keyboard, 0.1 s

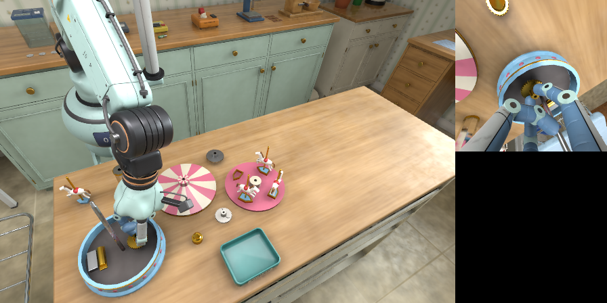R -173 492 234, -18 96 -21, -62 -28 -74, 20, tips 0 28 101, 12 6 147, -12 5 147. Base. Camera 548, 2 71 70, 100 -3 0

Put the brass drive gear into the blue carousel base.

> x15
